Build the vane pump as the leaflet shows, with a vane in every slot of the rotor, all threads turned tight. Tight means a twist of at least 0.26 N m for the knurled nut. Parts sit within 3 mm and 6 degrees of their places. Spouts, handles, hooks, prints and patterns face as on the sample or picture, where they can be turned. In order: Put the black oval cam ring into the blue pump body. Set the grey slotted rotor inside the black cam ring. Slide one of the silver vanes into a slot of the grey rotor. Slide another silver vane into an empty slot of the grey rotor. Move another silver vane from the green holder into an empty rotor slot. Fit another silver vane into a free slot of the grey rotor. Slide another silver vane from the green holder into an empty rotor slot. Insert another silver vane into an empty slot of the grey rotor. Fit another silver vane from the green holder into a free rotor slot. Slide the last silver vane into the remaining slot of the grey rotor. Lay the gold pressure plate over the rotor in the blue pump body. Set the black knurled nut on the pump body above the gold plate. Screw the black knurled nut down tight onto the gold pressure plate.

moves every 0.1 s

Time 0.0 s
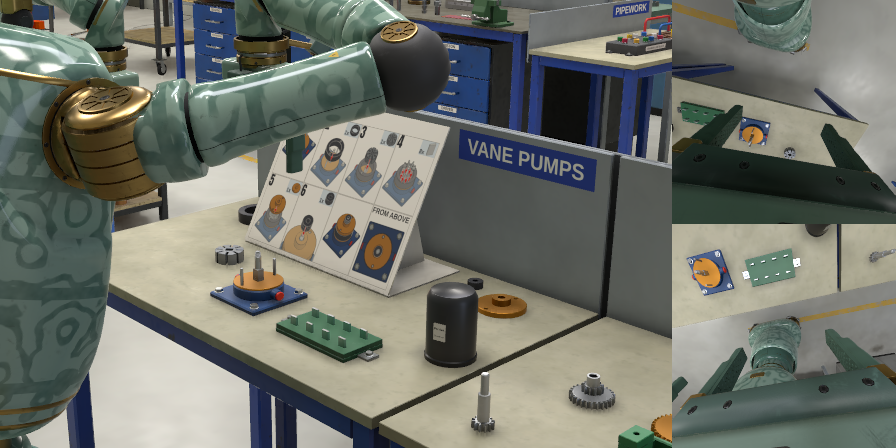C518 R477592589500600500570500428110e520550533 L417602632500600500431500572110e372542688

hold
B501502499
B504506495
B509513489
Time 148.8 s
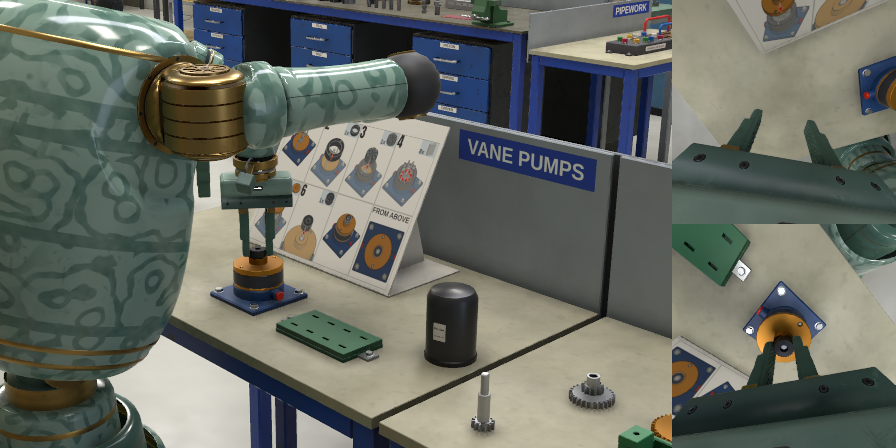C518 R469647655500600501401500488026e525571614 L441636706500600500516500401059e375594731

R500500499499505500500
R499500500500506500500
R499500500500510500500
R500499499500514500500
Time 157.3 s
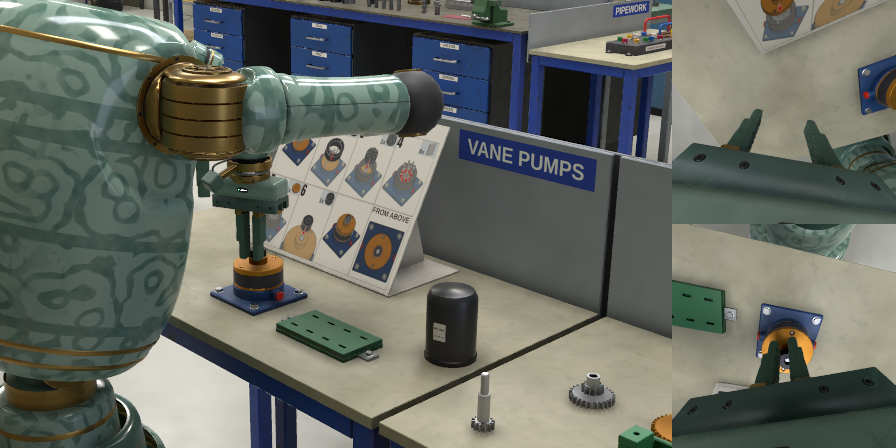C518 R467647650499600498410500543013e526577612 L441636705500600500516500401059e375594731

R501500508502519499500
R501500508502517499500
R502500508503510499500
R503500508503504499500
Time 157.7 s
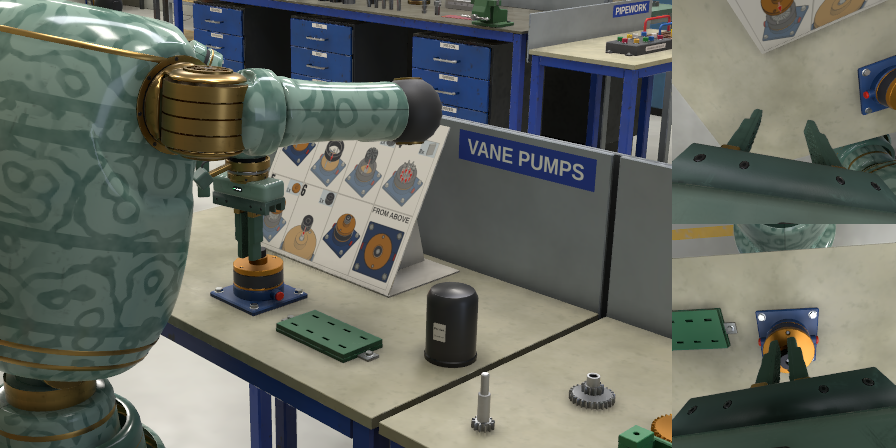C518 R466647650499600498421501561012e526580612 L441636705500600500516500401059e375594731

hold
hold
R505499507502504499500
R505499508502508499500
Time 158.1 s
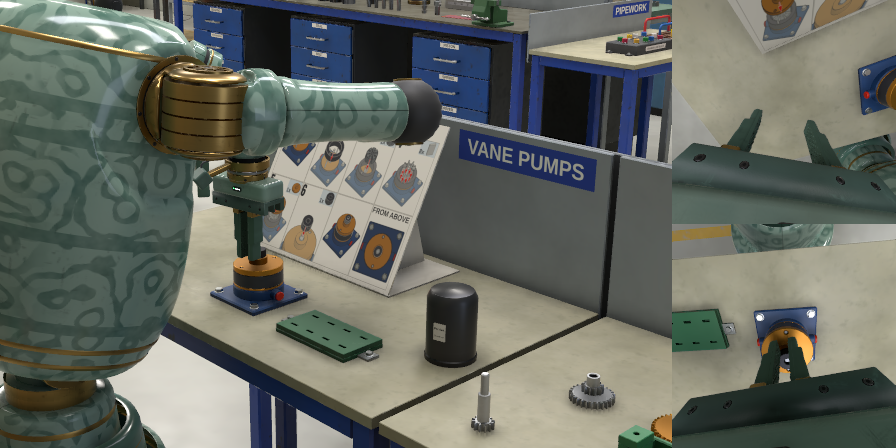C518 R466647650499600498422501563013e526580612 L441636705500600500516500401059e375594731

R505499509502512499500
R506499510503515498500
R507499511503517498500
R508499511503518498500
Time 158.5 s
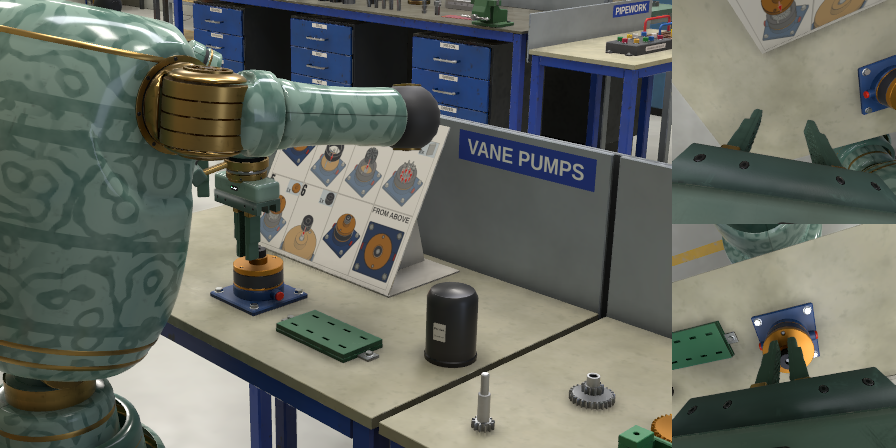C518 R465647651498600497438501578012e525583612 L441636705500600500516500401059e375594731

R509499512503518498500
R510499512503518498500
R511499512503517497500
R512500512503515497500
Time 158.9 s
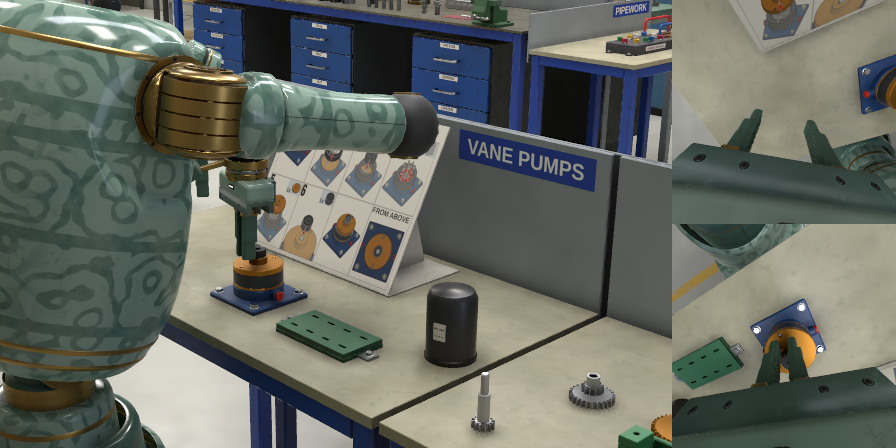C518 R465647651498600497455502589012e525585612 L441636705500600500516500401059e375594731

hold
R513500512504505497500
hold
hold
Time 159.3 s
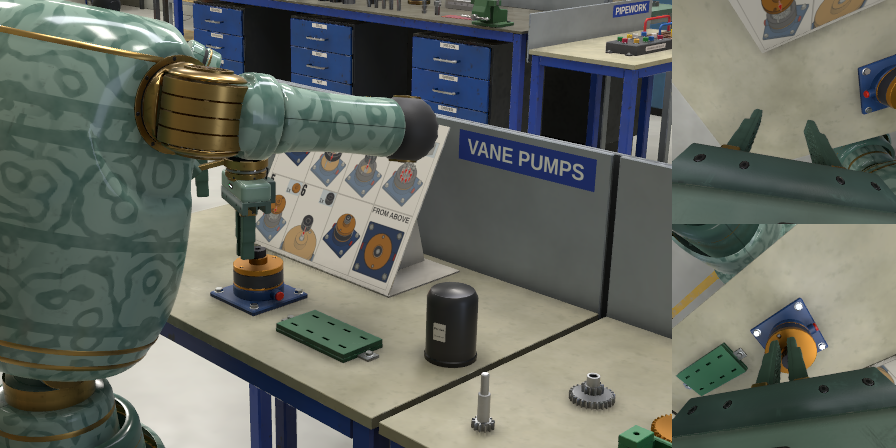C518 R464647651497600497461502592011e525586611 L440636705500600500516500401059e375594731

R515500512
hold
R516500513
R516500514
R516500515
R516500516
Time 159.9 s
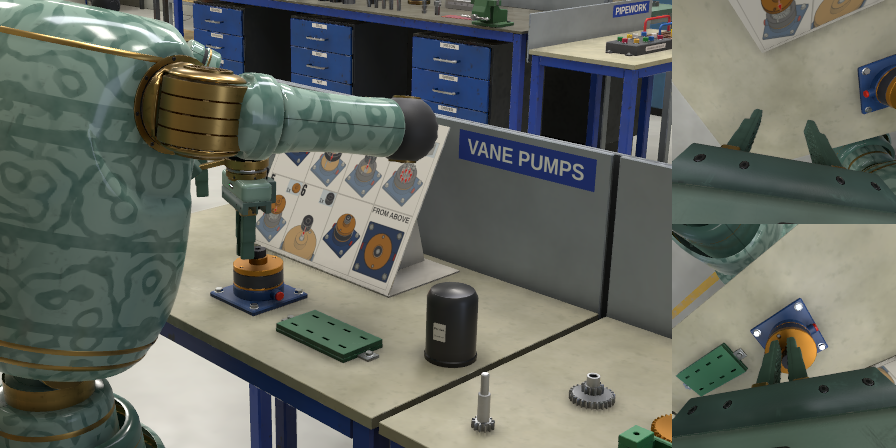C518 R464647651496600496461502592011e525586611 L440636705500600501516500401059e375594731

hold
R516500516
hold
hold
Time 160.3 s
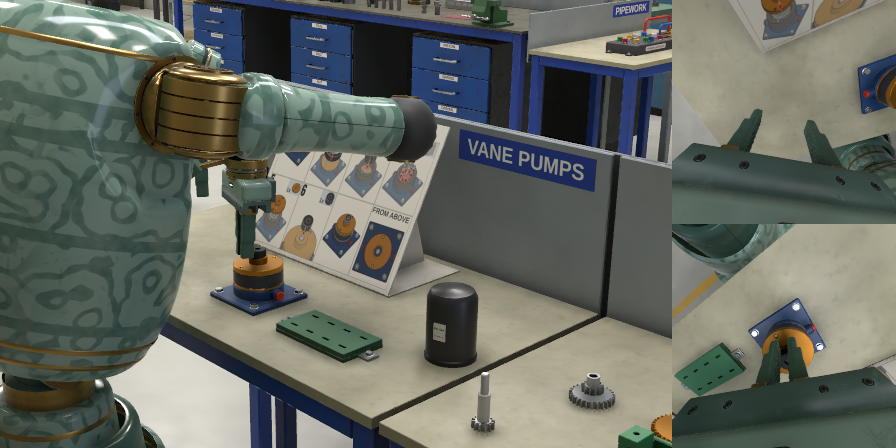C518 R464647652496600496461502592012e525586612 L440636705500600500516500401059e375594731

R516500514
hold
hold
R517500512504506496500
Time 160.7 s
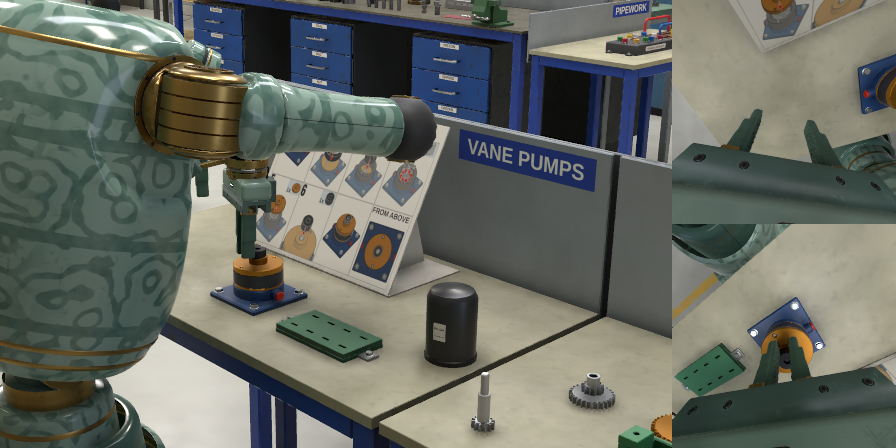C518 R464647653496600497463502593015e525586612 L440636705500600500516500401059e375594731

R519500512503512496500
R519500511503516495500
R520500510503519495506
R520500509503520495500
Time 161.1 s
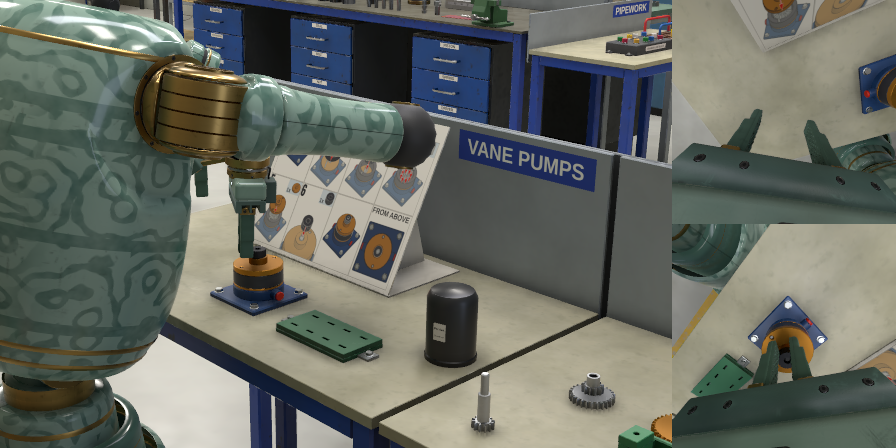C518 R464647654495600497484502599016e525588611 L440636706501600500516500401059e375594731

R521500508503521495500
R522500507502521494500
R523500505501519494500
R523500504501513494500
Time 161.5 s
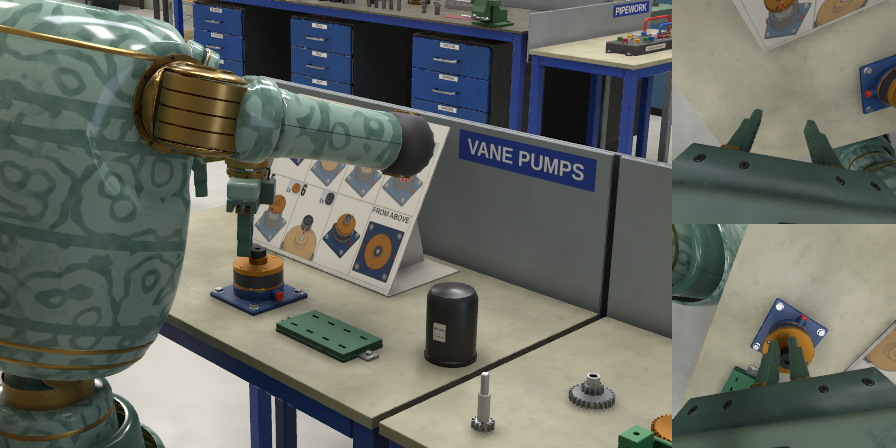C518 R464647655495600499506501600013e524591610 L440636706501600500516500401059e374594731

R503501499500499501500 B500500500
R503501499500498500500
R504501499
hold
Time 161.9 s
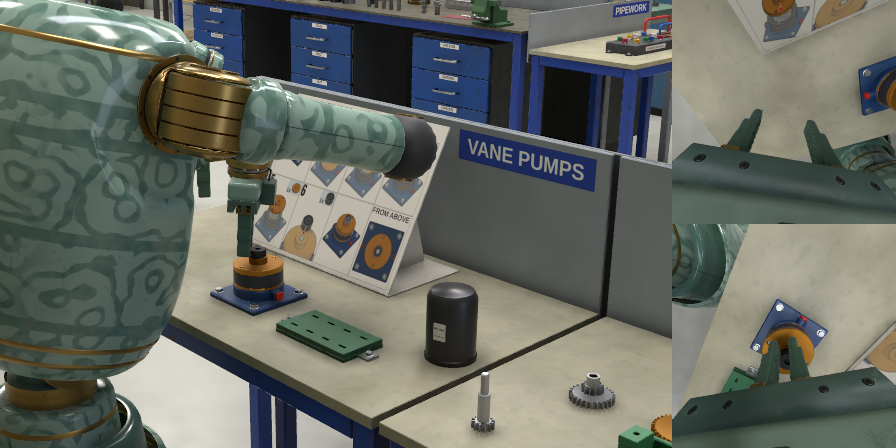C518 R464647655493600499505501600014e524592610 L441636706500600500516500401059e375594731

hold
R504500498500494498500
R503500497500487496510
R502500496501481495506
